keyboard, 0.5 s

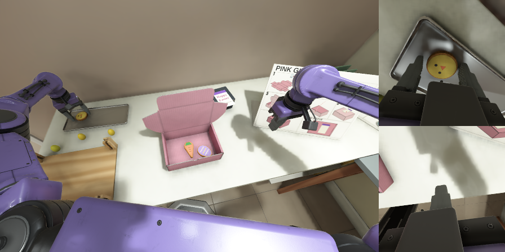R 321 446 296, 0 100 0, 97 0 23, 0. L -587 597 469, 0 100 -1, 82 0 58, 68. Base. Head 7 56. Camera 618, 0 83 55, 100 0 0

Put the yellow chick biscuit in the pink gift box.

L> f1 x5
